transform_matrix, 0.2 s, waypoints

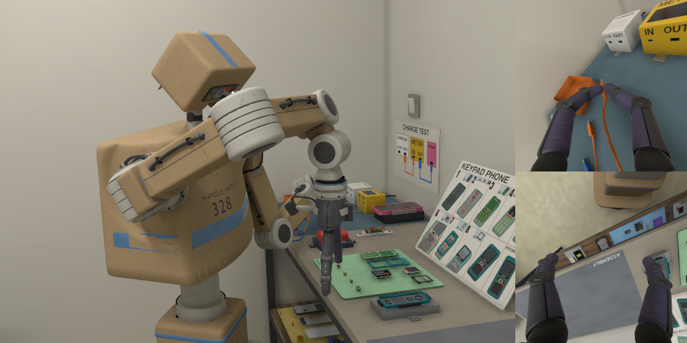R 368 -178 187, 0 0 -100, 0 100 0, 126, tips 0 -74 146, 0 74 147. L 168 772 82, 6 93 -36, 84 -24 -49, 0, tips 0 12 148, 0 -4 144. Base. Camera 525 -1085 581, -30 93 -21, 95 30 -5
right matrix: -1.000 0.000 -0.002 0.368 0.000 1.000 -0.001 -0.178 0.002 -0.001 -1.000 0.187; gripper: 0.126; thumb: 0.000 -0.074 0.146; index: 0.000 0.074 0.147
left matrix: 0.543 0.838 0.057 0.168 0.277 -0.242 0.930 0.772 0.793 -0.490 -0.363 0.082; gripper: 0.000; thumb: 0.000 0.012 0.148; index: 0.000 -0.004 0.144
base: 0.000 0.000 0.000

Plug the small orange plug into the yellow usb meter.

right matrix: -1.000 0.000 0.000 0.369 0.000 1.000 0.000 -0.178 0.000 0.000 -1.000 0.187
left matrix: 0.713 0.687 0.141 0.193 0.124 -0.322 0.939 0.791 0.690 -0.651 -0.315 0.082; thumb: 0.000 -0.006 0.138; index: 0.000 0.016 0.132
base: 0.000 -0.001 -0.001
